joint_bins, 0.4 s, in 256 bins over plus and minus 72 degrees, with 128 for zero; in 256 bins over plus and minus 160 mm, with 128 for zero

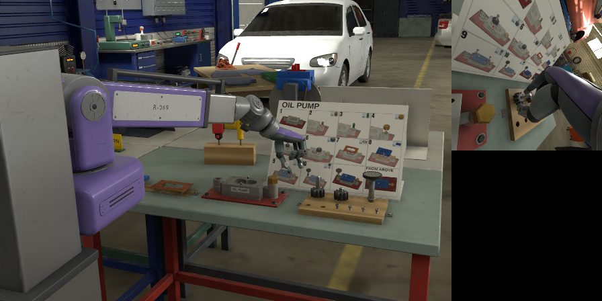R joints 23 79 90 -36 -45 34, 644 -331 112, -7 -26 -96, 73 -67 13, 10, tips 15 27 122, 15 68 123, 6 37 87, -8 31 78, -18 32 70. Torso joints 659. Base. Camera -775 -639 563, 90 34 -27, 34 -94 -3

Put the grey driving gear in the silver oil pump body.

135 128 126 149 142 81 28 128 128 128 128 128 128 128 128 128 128 128 128 128 128 128 128 128 128 128
